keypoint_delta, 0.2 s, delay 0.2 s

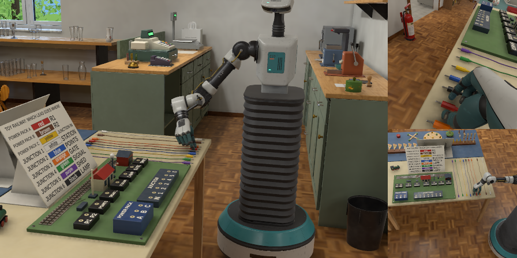R 13 638 2030, 41 91 -9, -20 0 -98, 10, tips 15 29 125, 15 65 125, 6 43 74, -10 40 67, -21 39 60. Base. Camera 1416, 1 26 96, 100 -2 0

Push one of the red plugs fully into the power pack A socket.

R500504500t500500500i500501500m500500500r500500500l500500500 B500500500
